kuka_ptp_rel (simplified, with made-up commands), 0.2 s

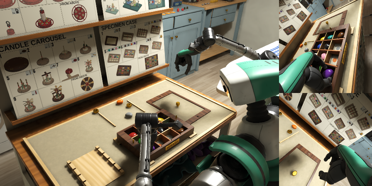R joints 140 56 -86 105 85 -87 49, 580 -202 184, 2 1 -100, 100 0 2, 19, tips 15 23 124, 15 71 125, 6 43 74, -9 40 66, -21 39 59. L joints 127 90 -86 138 105 -66 -1, 425 202 47, -1 0 -100, -64 76 0, 16, tips 15 -25 124, 15 -66 125, 6 -45 63, -10 -43 56, -22 -42 51. Torso joints 82. Base. Camera -51 763 709, 60 -62 -50, -72 -70 1

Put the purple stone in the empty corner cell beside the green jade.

R: GRIP(19.3)
L: PTP_REL {A1 0.44, A2 -0.13, A3 0.65, A4 -0.16, A5 0.71, A6 -0.72, A7 0.19}
L: GRIP(19.6)
L: SET_thumb({thumb_x -0.1, thumb_y 3.0, thumb_z 0.2})
L: SET_index({index_x -0.1, index_y -4.0, index_z 0.2})
L: SET_middle({middle_x 0.0, middle_y 0.0, middle_z 2.1})
L: SET_ring({ring_x 0.1, ring_y 1.3, ring_z 1.2})
